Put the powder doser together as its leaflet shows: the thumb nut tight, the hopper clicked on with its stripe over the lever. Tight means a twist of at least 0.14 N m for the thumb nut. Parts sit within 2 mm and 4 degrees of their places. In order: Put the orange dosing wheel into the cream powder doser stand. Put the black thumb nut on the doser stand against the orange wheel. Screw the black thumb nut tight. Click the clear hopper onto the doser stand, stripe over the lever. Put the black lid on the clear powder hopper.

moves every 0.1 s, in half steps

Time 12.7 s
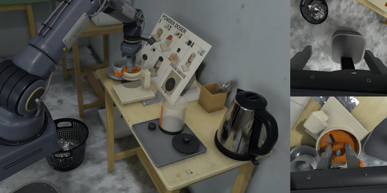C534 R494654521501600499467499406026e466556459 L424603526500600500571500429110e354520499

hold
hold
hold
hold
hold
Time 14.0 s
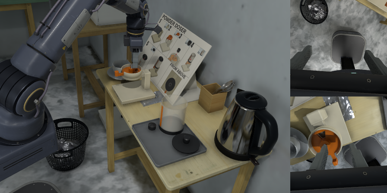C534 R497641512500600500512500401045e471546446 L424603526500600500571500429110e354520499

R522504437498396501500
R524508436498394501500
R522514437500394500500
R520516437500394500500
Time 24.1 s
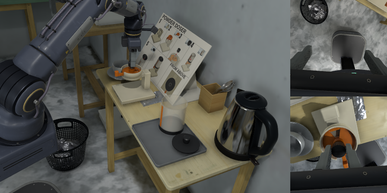C534 R494646521500600499509499400029e470555454 L424603526500600500571500429110e354520499

R501504496499624498500
R500504494499624498500
R498504494499628498500e477496513
R499504496499616498500
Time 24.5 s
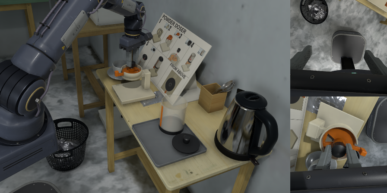C534 R494646521500600499437499423029e465553457 L424603526500600500571500429110e354520499

R499504496500576500500
hold
R499504498500506500500
hold
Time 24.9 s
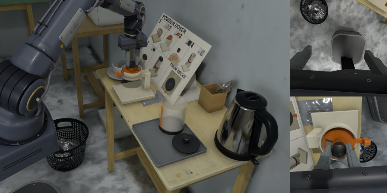C534 R494646520500600499409500457029e463552458 L424603526500600500571500429110e354520499

hold
R501504497500500500515
R501504497500500500511
hold
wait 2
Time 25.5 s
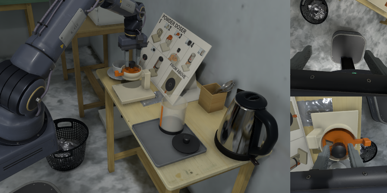C534 R494647520500600499409499458040e463553458 L424603526500600500571500429110e354520499

hold
R497496497500492500500
R497498499500450500500
R500500500500406500500
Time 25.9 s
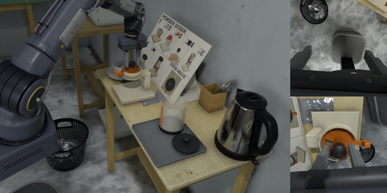C534 R494647520500600499412499453040e464553458 L424603526500600500571500429110e354520499

R502500499500382500500
R500498500501376502500
R499500498501374502500
R498500501501374502500
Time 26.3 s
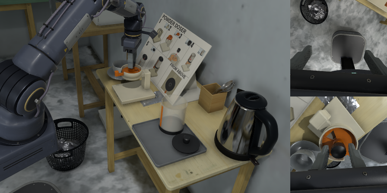C534 R494647521500600499487499401040e469554455 L424603526500600500571500429110e354520499

R497500499500374500500
R497500499500376500500
R499500498498378501500
R499500498498376501500
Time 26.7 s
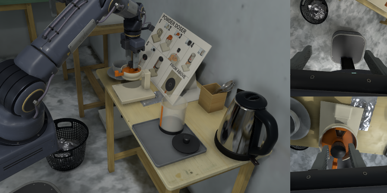C534 R494648521501600499569499428040e474556453 L424603526500600500571500429110e354520499

R499500498500374500500e531518487
R497498497501378502500
R499500496499376503500
R499500498500374500500
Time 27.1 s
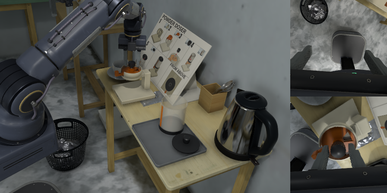C534 R494648521500600499600500509040e480559450 L424603526500600500571500429110e354520499

R499498498500374500500
R497498499500374500500
R499500498498374501500
R499500498498378501500
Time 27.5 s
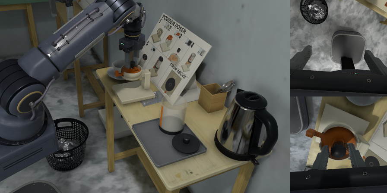C534 R494648521501600499555500583040e483562448 L424603526500600500571500429110e354520499

R499498498501376502500
R497498499501378502500e520522491
R499498498500376500500
R499498498500384500460
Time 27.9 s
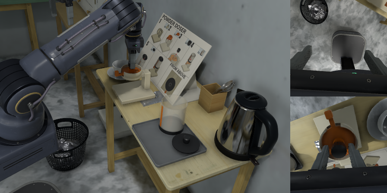C534 R494648521500600499470501595040e487566446 L424603526500600500571500429110e354520499

R499498498500424500500
R497500499500470500500
hold
R499498498
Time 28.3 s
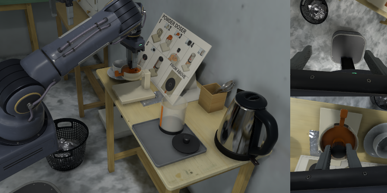C534 R494648521501600499439501580029e488567446 L424603526500600500571500429110e354520499

hold
R501498497500510500500
R501498497500550500500
R499498498502596499500
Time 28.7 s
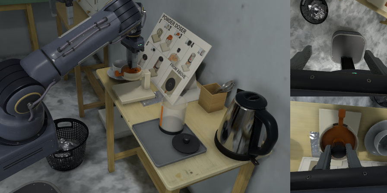C534 R494648521500600499451501587029e488567446 L424603526500600500571500429110e354520499

R499498498502620499500
R499498498500622500500e488490507
R499498498500624500500
R499498498501622497500
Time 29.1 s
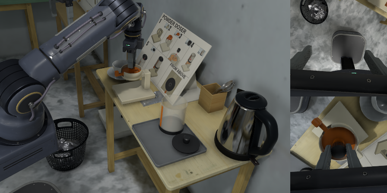C534 R494648521500600499525501597029e484564448 L424603526500600500571500429110e354520499

R501498497501622497500
R501498497500624500500
R501498497500624500500
R499498498499622498500
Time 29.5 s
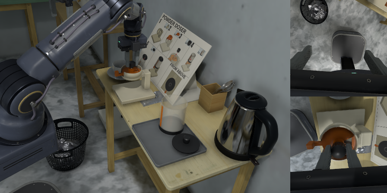C534 R494648521500600499595500532029e480560450 L424603526500600500571500429110e354520499

R499498498499626498500e483490511
R501498497499624498500
R501498497501626497500
R501498497501624497500
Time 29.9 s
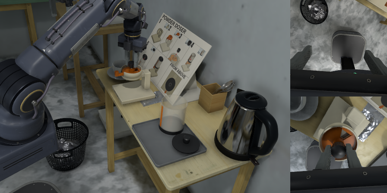C534 R494648521500600499583499445029e476557452 L424603526500600500571500429110e354520499

R501498497500624500500
R501498497500624500500
R501498497499622498500
R501498497499624498500
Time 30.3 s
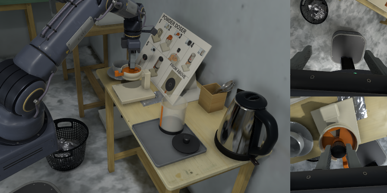C534 R494648521500600499509499400029e471555455 L424603526500600500571500429110e354520499

R501498497501624497500
R501498497499624498500
R501498497499622498500e478500515
R501498497499616498500
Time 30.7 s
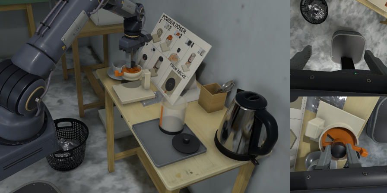C534 R494648521500600499428500430029e465553457 L424603526500600500571500429110e354520499

R501498497499576498500
hold
hold
R501498496500500500500
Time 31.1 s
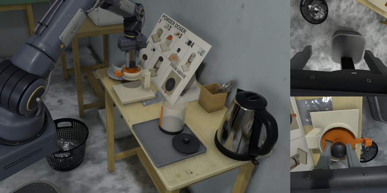C534 R494648521500600499409500458029e463553459 L424603526500600500571500429110e354520499

hold
hold
R501498497500498500515
R501498497500498500511
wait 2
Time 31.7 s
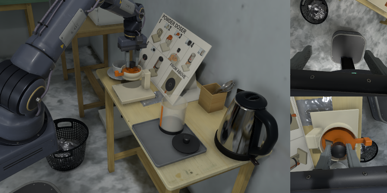C534 R494648521500600499409500458029e463553458 L424603526500600500571500429110e354520499

hold
hold
R497498497500492500500
R497498497500450500500
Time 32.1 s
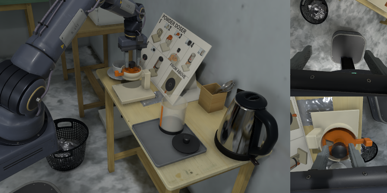C534 R494648521500600499410500456040e463553458 L424603526500600500571500429110e354520499

R499500498500404500500
R499500498500380500500
R499498498498378501500
R499498498498376501500
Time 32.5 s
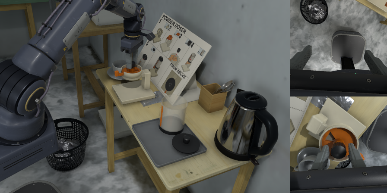C534 R494648521501600499465499406040e468554456 L424603526500600500571500429110e354520499

R499500498501374502500
R499498498501376502500
R499498498500374500500
R499498498498376501500
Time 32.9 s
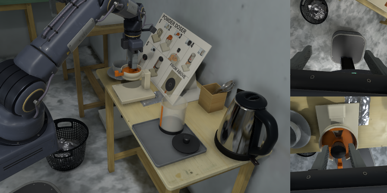C534 R494648521501600500552499415040e473556453 L424603526500600500571500429110e354520499

R499500496498376501500e530520489
R499500498501378502500
R499498498501378502500
R499498498500376500500
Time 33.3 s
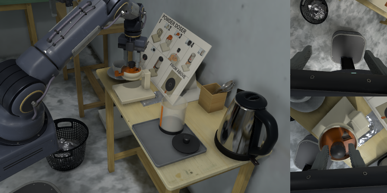C534 R494648521500600499599500486040e479559450 L424603526500600500571500429110e354520499

R497498499500374500500
R499498498500376500500
R499498498500376500500
R499500498500376500500
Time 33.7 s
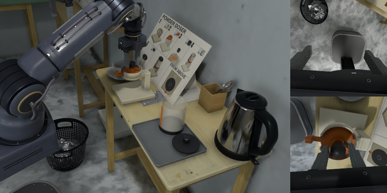C534 R494648521500600500580500560040e483562448 L424603526500600500571500429110e354520499

R497500499498376501500
R499500498498376501500e520524491
R499498498501378502500
R499498498501376502500
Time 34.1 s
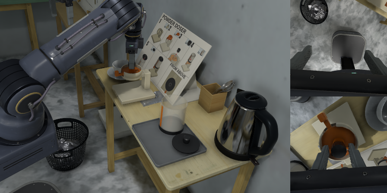C534 R494648521500600499491501600040e487566447 L424603526500600500571500429110e354520499

R497498499500384500460
R497498499500426500500
R499498498500470500500
hold
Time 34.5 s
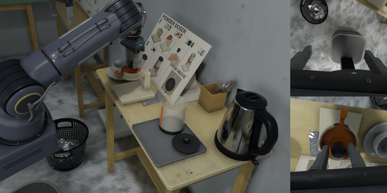C534 R494648521500600499440501580039e488568446 L424603526500600500571500429110e354520499

hold
hold
R499498498500508500500
R499498498500550500500
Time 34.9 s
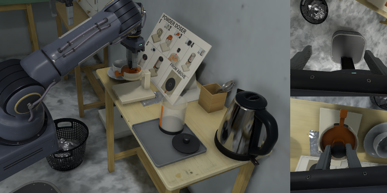C534 R494648521500600499441501581029e488568446 L424603526500600500571500429110e354520499

R499498498502596499500
R499498498502620499500e489488506
R499498498500622500500
R499498498502622499500
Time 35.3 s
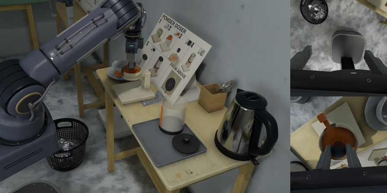C534 R494648521500600499514501599029e486565447 L424603526500600500571500429110e354520499

R499498498501624497500
R499498498499624498500
R499498498499622498500
R499500498501624497500e486488507
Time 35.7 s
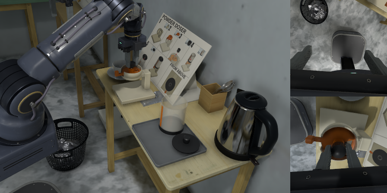C534 R494648521500600499586500551029e481561449 L424603526500600500571500429110e354520499

R501500497502624499500
R501500497500624500500
R499498498499624498500
R499498498499624498500
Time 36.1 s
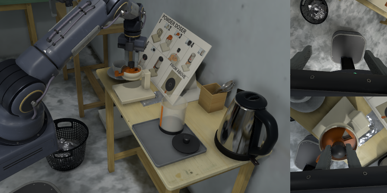C534 R494648521500600499593499464029e477558451 L424603526500600500571500429110e354520499

R501500497500622500500
R501500497500624500500
R501498497499624498500
R501498497499622498500
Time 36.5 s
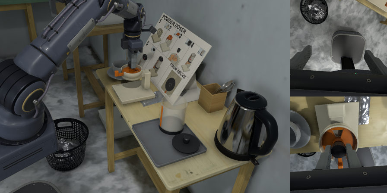C534 R494648521500600499531499405029e472555454 L424603526500600500571500429110e354520499

R501500497501624497500
R501500497501624497500
R501500497499622498500e479498512
R501500497499624498500
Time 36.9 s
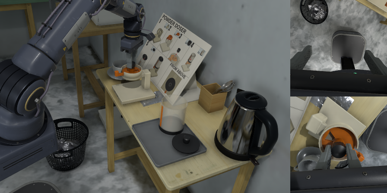C534 R494648521500600499445500416029e467554457 L424603526500600500571500429110e354520499

R501500497499616498500
R501498497500574500500
R501498497500528500500
hold
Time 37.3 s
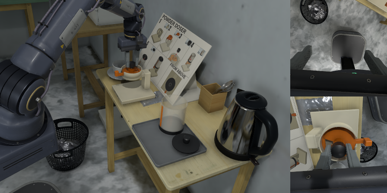C534 R494648521500600499409500458029e463553458 L424603526500600500571500429110e354520499

hold
R501498496500500500515
R501498496500500500511
hold
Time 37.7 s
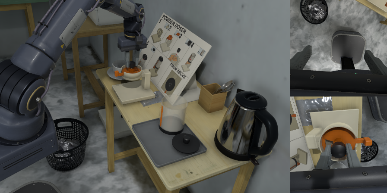C534 R494648521500600500409500459029e463553458 L424603526500600500571500429110e354520499

hold
hold
hold
R497500499500490500500
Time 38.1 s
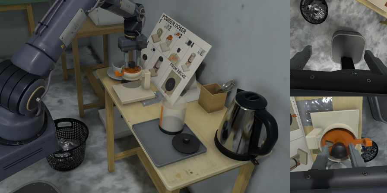C534 R494648521500600499409500458040e463553458 L424603526500600500571500429110e354520499

R499500498500450500500
R499500498500404500500
R499498498500382500500
R499498498498378501500
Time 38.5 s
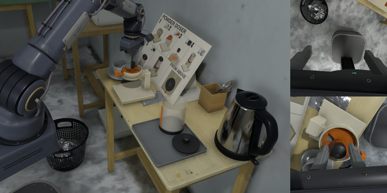C534 R494648521501600499456500410040e467554456 L424603526500600500571500429110e354520499

R499498498498376501500
R499498498501378502500
R499498498501378502500
R499498496500378500500
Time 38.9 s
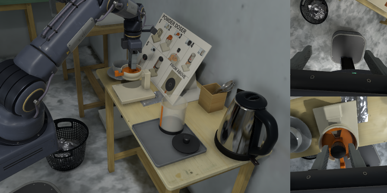C534 R494648521500600500542499409040e472555454 L424603526500600500571500429110e354520499

R499500498498376501500
R497498499498376501500e529520487
R499500498501374502500
R499498498501374502500
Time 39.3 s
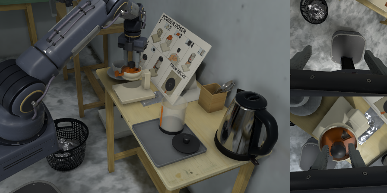C534 R494648521500600499597500477040e478558451 L424603526500600500571500429110e354520499

R499498498500378500500
R497498499500378500500
R499500498500378500500
R499500498500378500500
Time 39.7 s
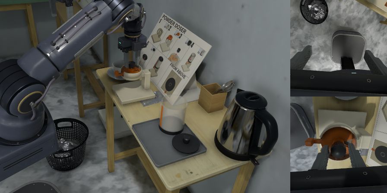C534 R494648521500600500580500561040e482561449 L424603526500600500571500429110e354520499

R499500498500378500500
R499498496498374501500
R499498498498376501500
R497498499501376502500e521524492
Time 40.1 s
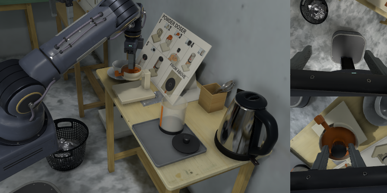C534 R494648521500600499514501599040e485564447 L424603526500600500571500429110e354520499

R499500498501374502500
R499500498500382500460
R499498498500428500500
R497496499500470500500
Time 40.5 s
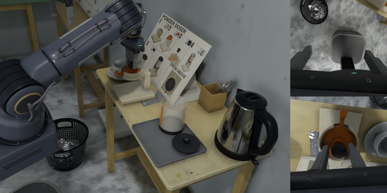C534 R494648521500600499440501580040e488568446 L424603526500600500571500429110e354520499

R499498498
hold
hold
R501500497500508500500
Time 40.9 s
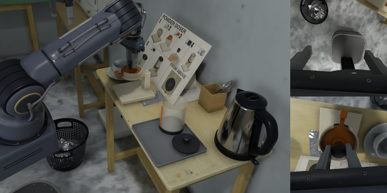C534 R494648521500600499440501580029e488568446 L424603526500600500571500429110e354520499

R501500497500550500500
R499500498502596499500
R499500498502620499500
R499500498500626500500e488488507
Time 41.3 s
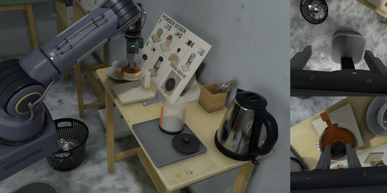C534 R494648521500600499503501600029e486565447 L424603526500600500571500429110e354520499

R499500498499622498500
R499500498499624498500
R501500497502622499500
R501500497501624497500
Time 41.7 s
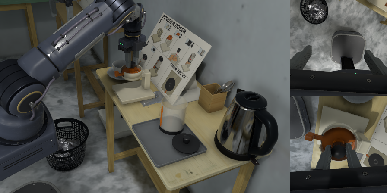C534 R494648521500600500580500561029e483562448 L424603526500600500571500429110e354520499

R501500497499626498500e484492510
R499500498500624500500
R501500497500624500500
R499500498499626498500
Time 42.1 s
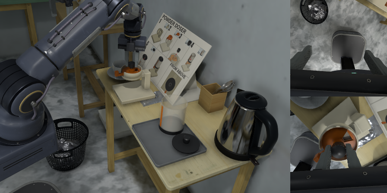C534 R494648521500600499597500475029e479559450 L424603526500600500571500429110e354520499

R499500498499624498500
R499500498500622500500
R501500497502622499500
R501500497499622498500
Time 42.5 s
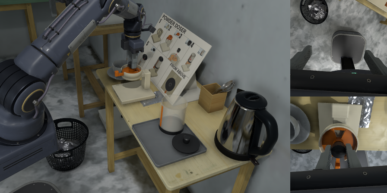C534 R494648521500600499542499409029e474556453 L424603526500600500571500429110e354520499

R499500498499624498500
R499500498501626497500
R499500498502626499500
R499500498500626500500e479496512
